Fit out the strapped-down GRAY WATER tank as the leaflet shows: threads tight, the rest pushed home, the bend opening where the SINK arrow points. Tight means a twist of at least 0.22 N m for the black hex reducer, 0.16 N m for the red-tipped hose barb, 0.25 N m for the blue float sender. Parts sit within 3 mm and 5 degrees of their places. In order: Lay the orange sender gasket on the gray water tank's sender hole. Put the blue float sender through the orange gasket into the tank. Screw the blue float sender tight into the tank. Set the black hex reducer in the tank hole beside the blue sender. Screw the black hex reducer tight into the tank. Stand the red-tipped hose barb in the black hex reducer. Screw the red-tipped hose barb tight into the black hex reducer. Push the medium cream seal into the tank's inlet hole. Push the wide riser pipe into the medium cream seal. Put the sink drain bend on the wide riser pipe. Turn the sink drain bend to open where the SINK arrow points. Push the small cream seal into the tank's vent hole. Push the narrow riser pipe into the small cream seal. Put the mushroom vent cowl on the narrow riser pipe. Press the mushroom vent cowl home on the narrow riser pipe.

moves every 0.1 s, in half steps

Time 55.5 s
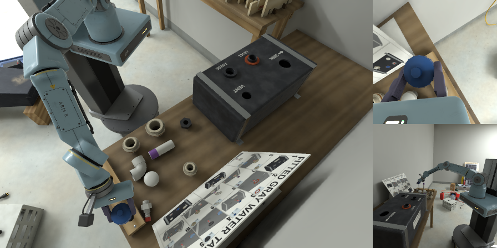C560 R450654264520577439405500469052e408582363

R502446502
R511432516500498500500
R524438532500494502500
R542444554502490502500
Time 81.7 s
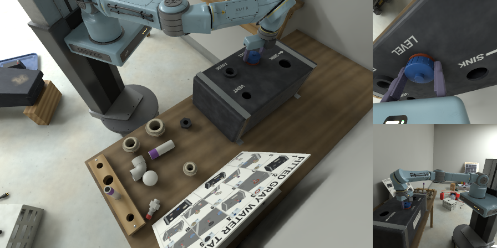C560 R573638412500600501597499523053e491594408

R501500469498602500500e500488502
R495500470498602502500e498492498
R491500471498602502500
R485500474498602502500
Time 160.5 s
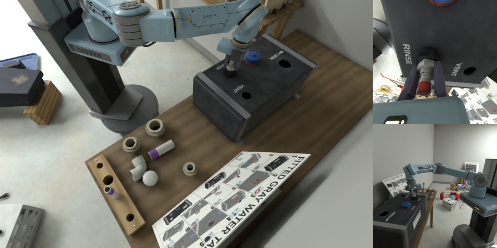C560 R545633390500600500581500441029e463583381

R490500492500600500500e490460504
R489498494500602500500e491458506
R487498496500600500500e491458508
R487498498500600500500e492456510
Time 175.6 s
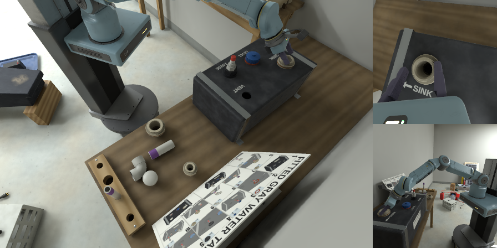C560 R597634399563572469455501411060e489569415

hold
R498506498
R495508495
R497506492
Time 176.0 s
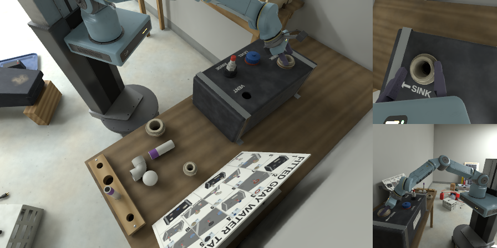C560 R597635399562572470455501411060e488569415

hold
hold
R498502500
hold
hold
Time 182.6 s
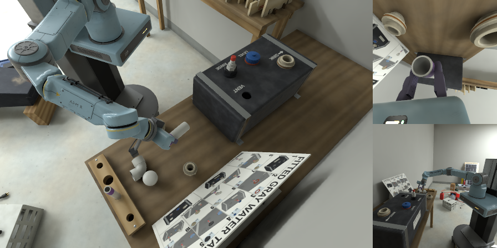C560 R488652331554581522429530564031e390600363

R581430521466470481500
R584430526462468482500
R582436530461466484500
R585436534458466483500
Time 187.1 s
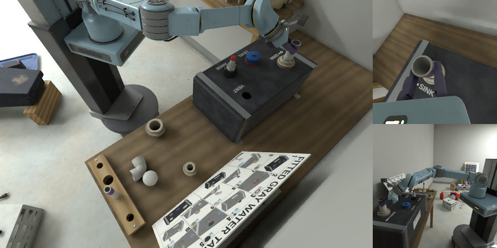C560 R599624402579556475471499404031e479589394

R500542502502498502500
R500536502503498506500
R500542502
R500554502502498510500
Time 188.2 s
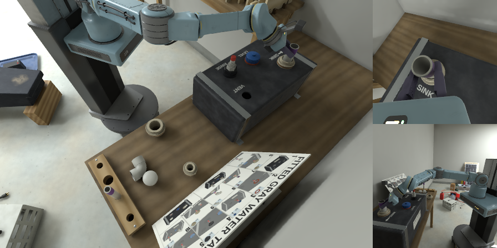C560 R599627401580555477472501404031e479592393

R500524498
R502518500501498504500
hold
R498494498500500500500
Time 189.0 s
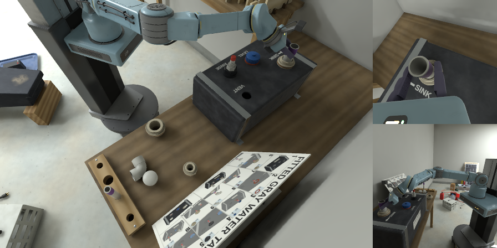C560 R599626400580555476472500404044e478592392

hold
R500500500
R496498501
R481486505
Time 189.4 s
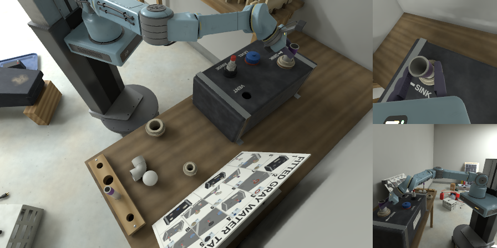C560 R598626400580556477472500404044e478592392

R461472507502500502509
R441464490507502505500
R432466469512504510500e445460461
R424480450515504514500e436470456
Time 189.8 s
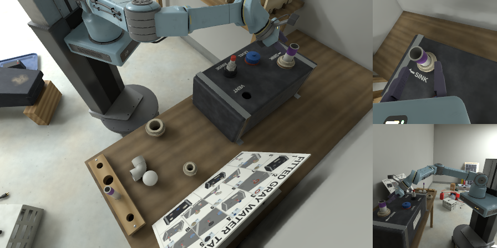C560 R587619398577560478470503405053e468584385

R418498439517504517500e429478455
R415510433520504519500e428484458
R417516433520506521500e435488465
R415522433522508523500e435496466
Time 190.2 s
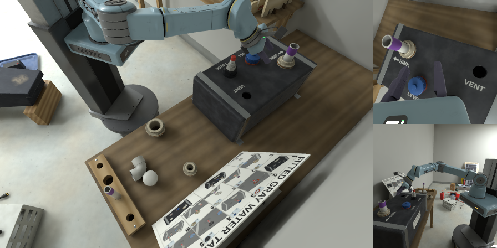C560 R569620384568572484466511407053e454580376

R414526436522508525500e440502470
R414528436521508525500e447504475
R414530438521508525500e450504478
R415532440521508527500e452506482
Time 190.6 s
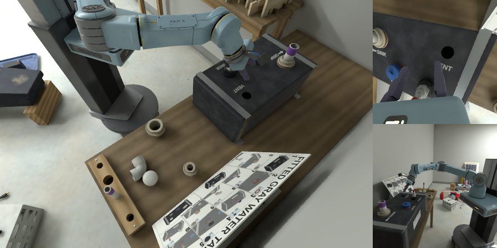C560 R550626370553585492458518411053e441581370

R413532442521510527500e459502485
R411534442519512529500e463502488
R413534444517512529500e470502491
R413534444519512529500e476504492
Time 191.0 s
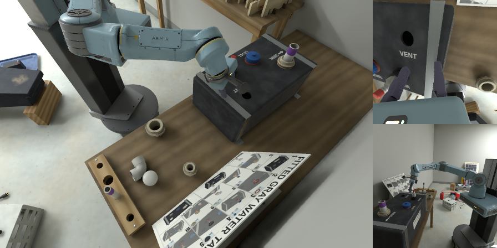C560 R531633357533594502447520418053e433581367

R412532446517512529500e479504494
R412534448515512530500e483510493
R409534445516512532500
R412532446513512530500
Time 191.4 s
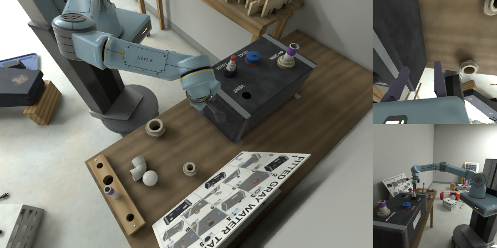C560 R512641345512599512435517426053e428583366

R412532448511512531500
R410532449511510531500
R410532449511510531500
R410530451509510529500e501524496
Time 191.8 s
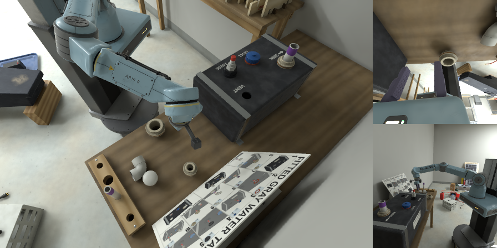C560 R492647333491597520427507432053e428585365

R408532449509510529500e503534495
R408532451507510529500
R410530451505510528500
R413530452504508526500e506550499
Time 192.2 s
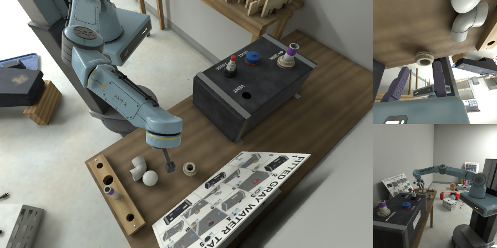C560 R472654322473592527421495439053e429592365

R411530452504506524500e511558496
R415532456503506520500
R427530464503504516500
R451526476502502510500
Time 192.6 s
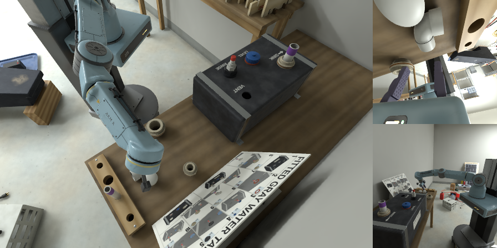C560 R456660313462587531420486442053e431604365

R471524487
R489514496
R493508497
hold
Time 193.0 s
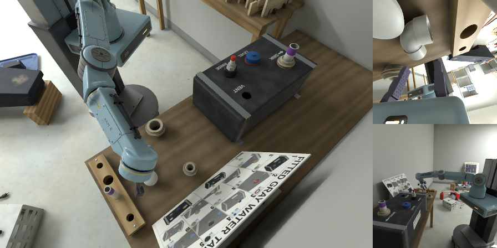C560 R450664310459586532420484442053e432608365

hold
hold
R500500500
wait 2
R504522510e483512497
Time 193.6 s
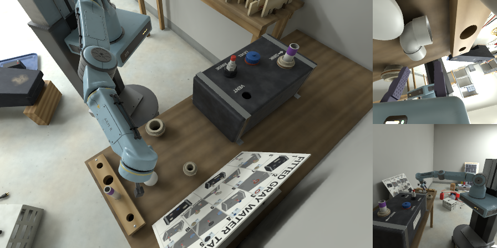C560 R450664310459586531420483442053e432608365

R505544517
R502552514
R498548513
R500534510
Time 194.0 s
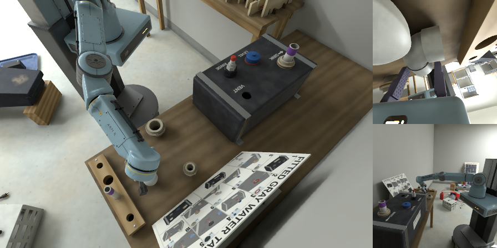C560 R450675313459586531420483442053e428612364

R501524508
R503512504
R500504500
hold
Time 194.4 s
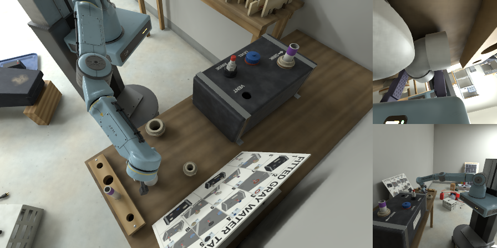C560 R451677314459586531420483442053e427614364

R500500500500500500460
R500500500500500500460
R500500500500500500460
R500500500500500500460
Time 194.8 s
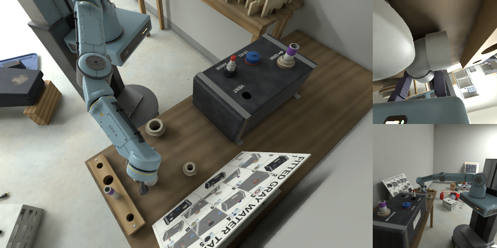C560 R451677314459586531420484442042e427614364

R500500500500500500490
R500500500500500500490
R500500500500500500490
hold
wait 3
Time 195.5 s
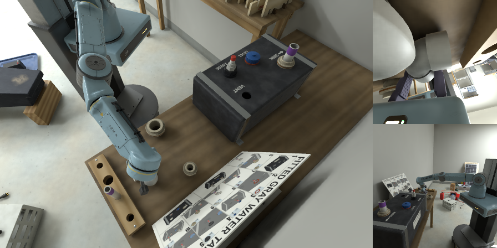C560 R451677314459586531420484442042e427614364

R505470507504498497500
R517442517507496491500
R542432529509492484500
R570442541514488477500
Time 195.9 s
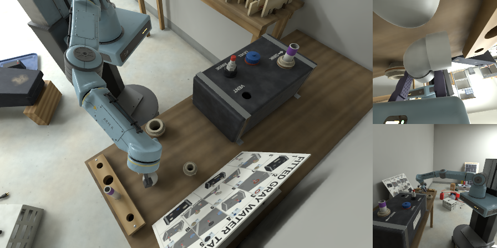C560 R457666319465587535422494437042e423606363

R587446546516486473500
R587452544515486471500e514486502
R591454543517484469500e517512503
R589458544515484469500
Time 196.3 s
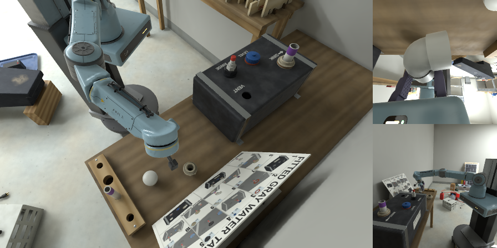C560 R477656329480589542432518429042e426602363

R589460546513484467500e519526505
R591456547512482463500e523532504
R589460548512482461500e525520504
R592456551511480459500e530514507
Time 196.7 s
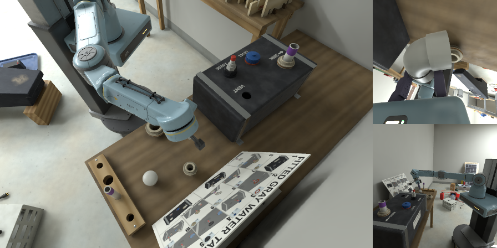C560 R496646340498587549450541424042e431606365

R590458549509480458500
R592460551507480456500
R592454553504482455500
R590458553502482455500e532524511
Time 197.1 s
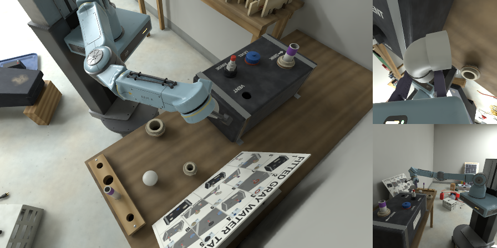C560 R516636352519582554478557421042e437609366

R588458554502482455500e535532516
R591458557500482453500
R585460556496484454500
R585460556494486454500
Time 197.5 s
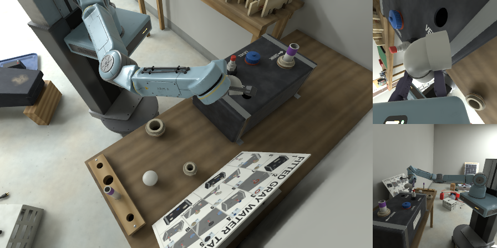C560 R535627364538573557510558419042e445616370

R585460558495486456500e529508515
R586462562492488455500e524504512
R584462565490490455500e522504512
R584466565488490455500e527502514
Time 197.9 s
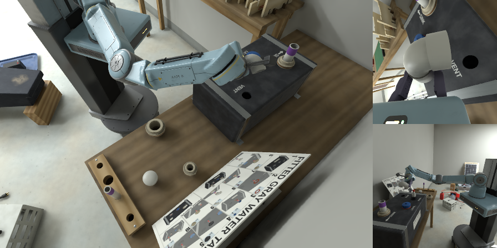C560 R554619378555560557535545418042e452617373

R585466569487490458500e531498517
R581470567487492460500e532502519
R581472571485494460500e534506523
R579478572486496464500e537502524
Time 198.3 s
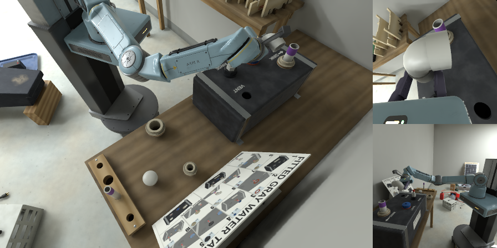C560 R571612394569547555551524417042e459617378

R578482576486496466500e539502528
R576488578484498468500e547510535
R569496573487500474500e542504531
R563504568490500477500e540502530
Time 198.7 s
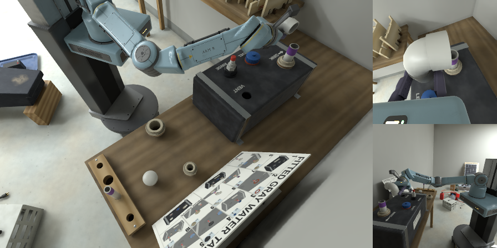C560 R587610410577536553555504417042e469618384

R543510549494500487500e531506525
R525516530
R512512512
R505506505
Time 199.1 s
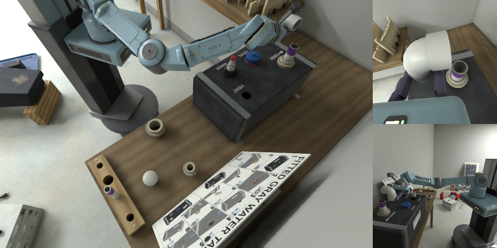C560 R592612416578534552555500417042e473619389

R503502504
hold
hold
hold
hold
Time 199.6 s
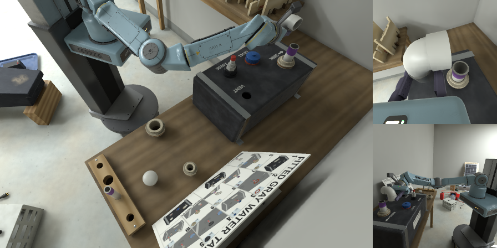C560 R593612416578534552555500417042e474619389

R513504483
R526506465500500498500
R533508458498500498500
R535506455
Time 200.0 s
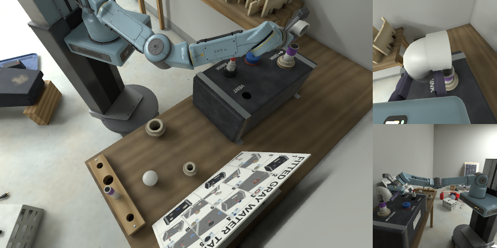C560 R598613409579534552555499417042e478617393

R535508457498500498500
R529510467
R519512479500502498500
R508514490
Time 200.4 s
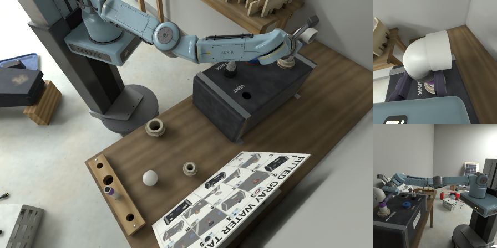C560 R604616403579533551555498417042e486612401

R501518496
R500518500
R500524500
R500530500
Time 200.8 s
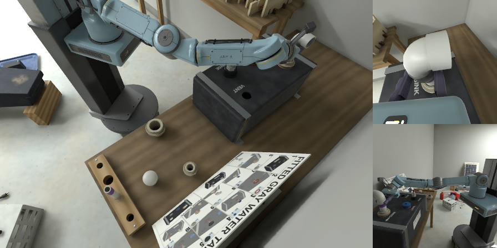C560 R604620402580532551555498416042e486614401

R500524502
hold
hold
R500502500
R500498500498500500512
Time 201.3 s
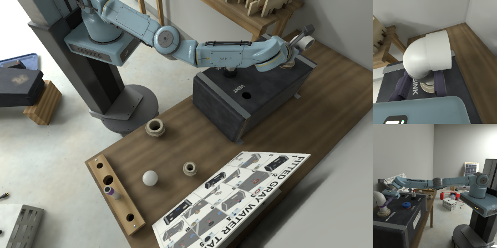C560 R604621402580532551555498416042e486615402

R500496500
hold
hold
hold
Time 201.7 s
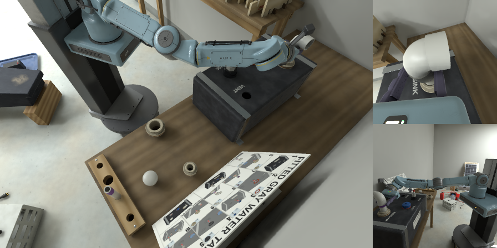C560 R604621402580533551554497416054e486615401

R501500496
R503500493
R503500495
hold
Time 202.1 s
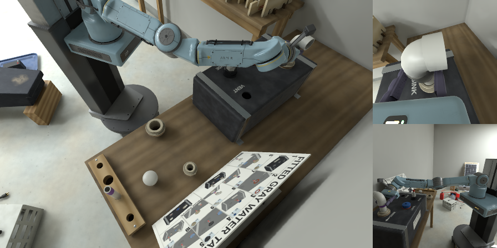C560 R604621401580533551555497416054e487614403

hold
hold
R479492485
R461482474500502502500e454510443
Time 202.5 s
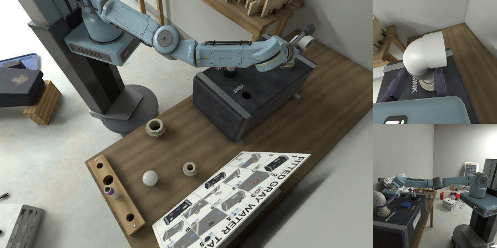C560 R602620399580533551554497416054e485614401

R458480471500514510500
R469482485499526518500
R475484494497536521500
R479484497499540520500
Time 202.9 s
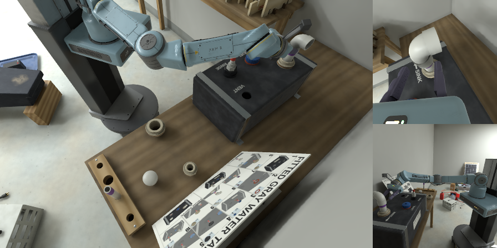C560 R595616396584544533536502407054e473611387

R485488505501540518500
R485488509501540518500e479386485
R485490509501540518500e487364504
R487492508501540516500e500366526
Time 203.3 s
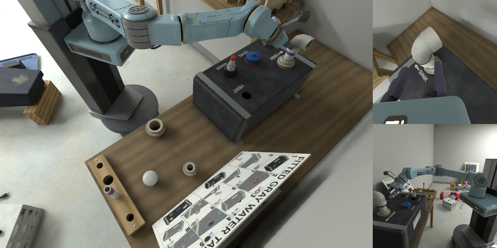C560 R592614398583555508506505400054e468588384

R491496508502540514500e510376545
R492494510502540510500e515394554
R490494510502542510500e520420555
R492496512502544510500
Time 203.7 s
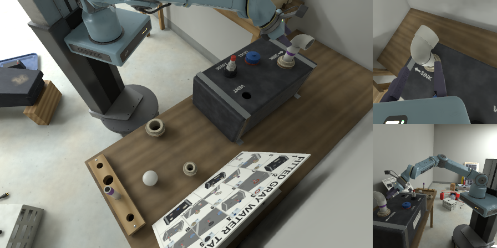C560 R590613400577562483475505403054e471566394

R494498515499548508500
R493500517499552506500
R496498521497554505500
R497500521496556503500
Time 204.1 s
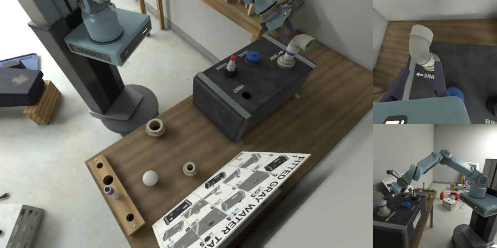C560 R589613403562564455440502420054e478557409

R501506520494556501500e553510572
R504510522493556497500
R507514519491552497500
R511518516489548498500
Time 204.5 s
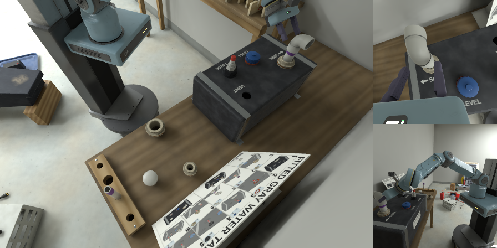C560 R590614407540560431414500450054e490561425

R514524500493534497500
R515528479496516499500
R513524467
R512520476500500500500
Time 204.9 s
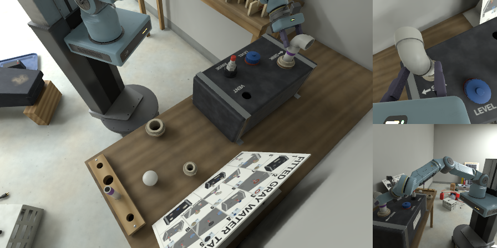C560 R593619403533557425408500460054e497571431

R510512488
R510504496500500500460
R507500503500500500460
R503502504500500500460
